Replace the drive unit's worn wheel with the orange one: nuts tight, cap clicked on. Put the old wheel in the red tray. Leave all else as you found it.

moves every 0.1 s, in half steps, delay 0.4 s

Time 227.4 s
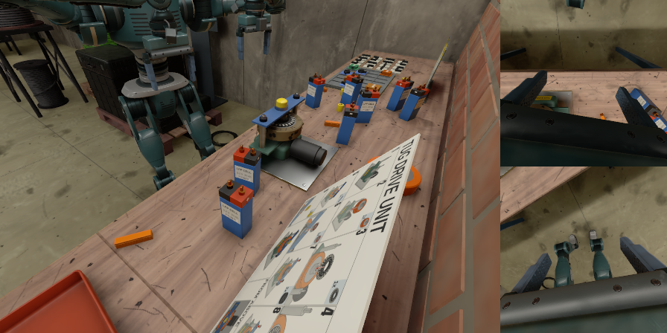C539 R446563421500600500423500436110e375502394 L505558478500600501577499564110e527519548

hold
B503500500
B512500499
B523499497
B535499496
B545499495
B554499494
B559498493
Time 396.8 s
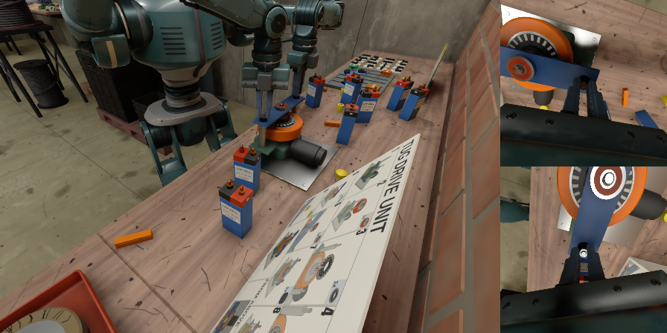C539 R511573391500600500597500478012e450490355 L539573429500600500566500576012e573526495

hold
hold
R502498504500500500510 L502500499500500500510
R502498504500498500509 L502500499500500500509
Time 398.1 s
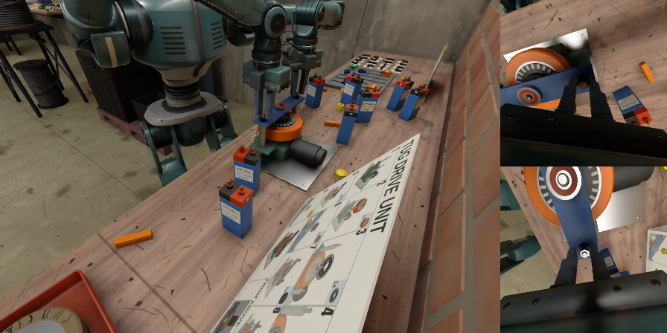C539 R511573391500600500584500446021e451487357 L539573429500600501587500549021e573526495

R500502500500392500500 L500500500500392500500
R500502500500392500500 L500500500500392500500
R500500500500392500500 L500500500500392500500
R499500498500392500500 L500500500500392500500e501496502
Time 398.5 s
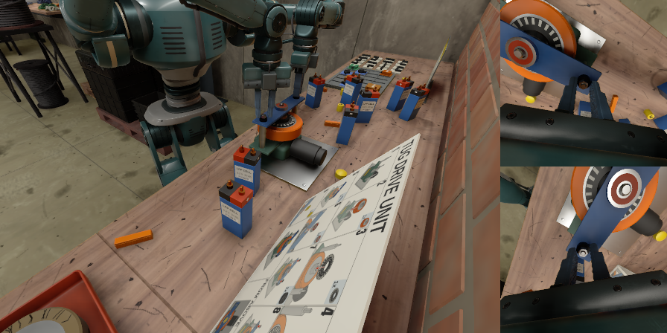C539 R511573391500600499597500522021e450492353 L539573429500600500526500596021e573525495

R500500500500392500500 L500500500500392500500
R500500500499394498500 L500500500500392500500
R500500500499394498500 L500500500501394502500
R500500500500392500500 L500500500501392502500
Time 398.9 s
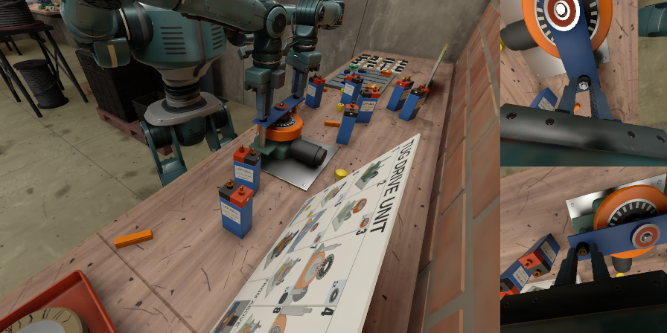C539 R511573391500600500551500586021e450498350 L539573429500600500448500586021e573526495

R502500499498392501500 L500500500500392500500e501494502
R500502500498394501500 L500500500500392500500
R500500500500392500500 L500500500500392500500
R499500498500392500500 L500500500500392500500
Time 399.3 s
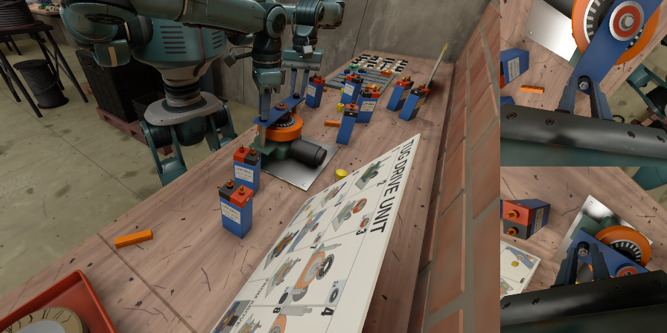C539 R511573391500600500474500597021e450503348 L539573428500600500403500522021e573525495

R499500498500392500500 L500500500502392499500
R500500500500392500500 L500500500501392502500e502496499
R500500500500392500500e499510498 L500500500500392500500
R500500500500392500500 L500500500500392500500
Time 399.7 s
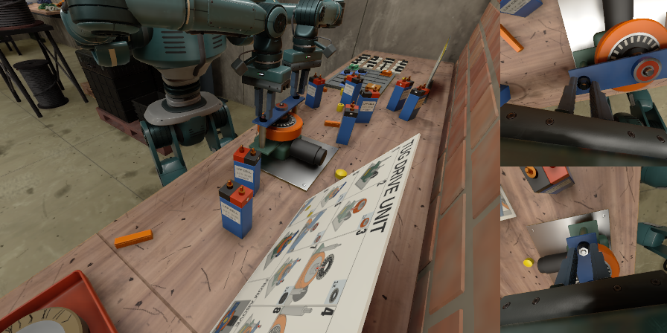C539 R511573391500600500412500548021e450507347 L539573429500600500417500445021e573525496

R500500500500392500500 L500500500500394500500
R500500500500392500500 L500500500501392502500
R500500500498394501500 L500500500501392502500e500494500
R500502500498418501500 L500500500500416500500
